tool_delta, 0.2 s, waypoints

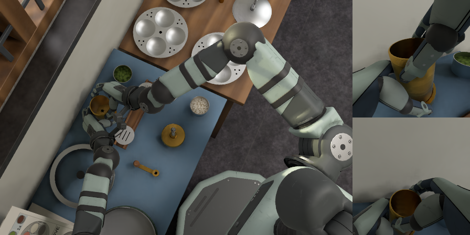R -202 1182 319, -52 79 -32, -52 0 85, 54, tips 13 5 105, 20 71 105, 6 72 105, -9 34 54. L -206 1256 316, 30 74 60, 90 -1 -44, 64, tips 13 0 105, 20 -76 106, 6 -77 105, -9 -36 46. Base. Camera 1272, 1 97 23, 100 -1 0

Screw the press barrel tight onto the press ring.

R501499500492499510502t500498500i500500500m500500500r500500501 L499499500500500499485t503460494i497519499m500520497r500500500 B500500500
